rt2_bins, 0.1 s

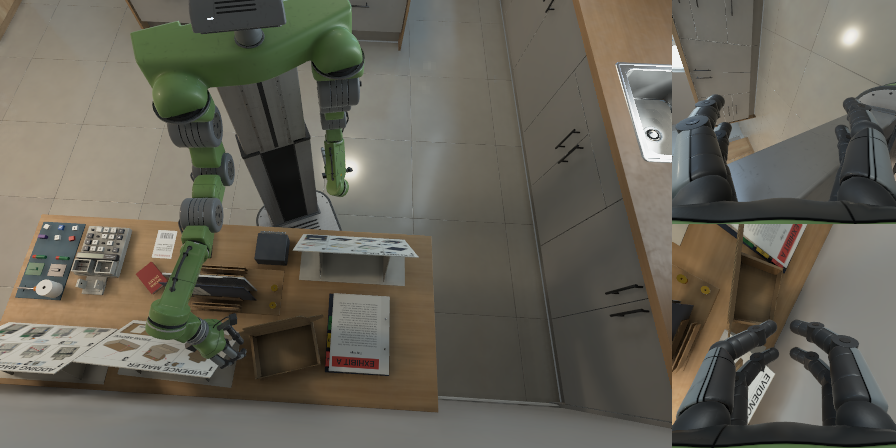R 629 -292 1171, 33 27 -90, 92 10 37, 14, tips 19 -15 147, 18 15 146, -18 14 146, -18 -14 147. L -102 225 698, -81 13 -57, 57 -2 -82, 126, tips 19 74 147, 18 -74 146, -18 -74 147, -18 74 147. Base. Camera 756 -50 2199, -34 12 -93, 34 94 0

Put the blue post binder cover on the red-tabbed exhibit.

0 125 116 125 129 129 112 227 128 128 128 128 128 128 128 128 128 128 128 128 128 128 128 128 128 128 0 128 128 128 128 128 128 128 128 128 128 128 128 128 128 128
